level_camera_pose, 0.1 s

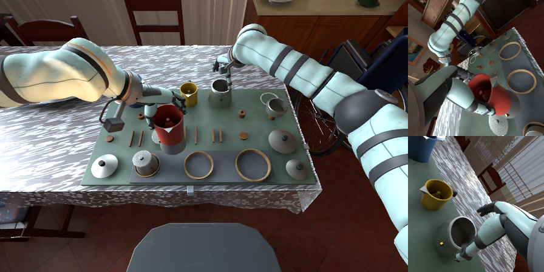R 66 433 509, 0 100 0, -43 0 90, 81, tips 13 -14 101, 18 93 102, 3 94 103. L -93 352 268, 1 100 3, -86 2 -51, 75, tips 16 2 105, 17 -86 105, 3 -84 106. Head 0 49. Camera 1318, 0 85 52, 100 0 0
R516608377500600500457500590081t500500500i500500500m500500500 L477588317501600503414502449075t500500500i500500500m500500500 E500500

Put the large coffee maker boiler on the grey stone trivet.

R517608377 L484589311502600504414503449059t499467498i498525503m501512500
